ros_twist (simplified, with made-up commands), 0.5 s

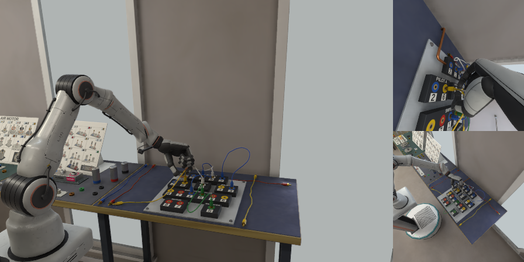R 650 -293 925, -31 -54 -78, 87 -50 0, 2, tips 24 49 155, 26 84 157, 9 61 105, -14 57 94, -30 55 85. Base. Camera -541 -717 1477, 92 28 -26, 29 -96 -2

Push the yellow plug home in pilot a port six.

twist: {linear: {x: 0.000, y: 0.002, z: -0.014}, angular: {x: 0.00, y: 0.00, z: 0.00}}
gripper: {position: 0.000}
thumb: {thumb_x: 0.000, thumb_y: 0.009, thumb_z: 0.000}
index: {index_x: 0.002, index_y: -0.018, index_z: 0.000}
middle: {middle_x: 0.000, middle_y: 0.000, middle_z: 0.000}
ring: {ring_x: 0.000, ring_y: 0.000, ring_z: 0.000}
little: {little_x: 0.000, little_y: 0.000, little_z: 0.000}
cmd_vel: {linear: {x: 0.000, y: 0.000}, angular: {z: 0.000}}
